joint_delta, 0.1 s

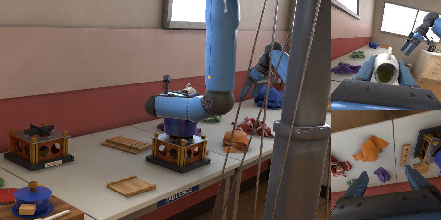R joints 8 -12 132 12 -98 -26, 417 -213 273, 39 16 -91, -38 93 1, 94. L joints 13 -12 93 97 -80 80, 431 72 280, 41 -91 8, -91 -41 0, 57. Torso joints 827. Base. Camera -1047 978 613, 86 -46 -23, -46 -89 7

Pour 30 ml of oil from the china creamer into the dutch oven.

L500499505493501503490 B500500500
